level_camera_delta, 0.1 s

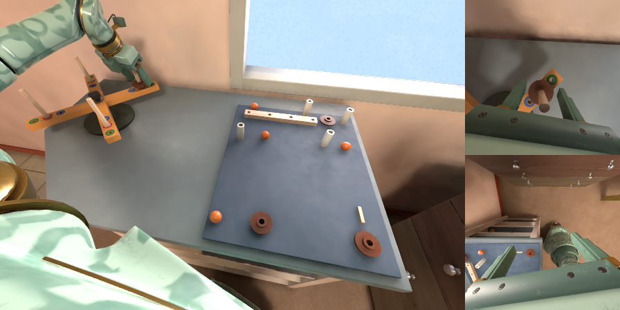R 455 176 -11, 0 100 0, 5 0 -100, 110. L -314 329 581, 13 94 32, 93 0 -37, 61. Base. Head 30 52. Camera 433, 0 79 62, 100 0 0

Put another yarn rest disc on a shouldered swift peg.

R500500500 L501463499499501500500 B500500500
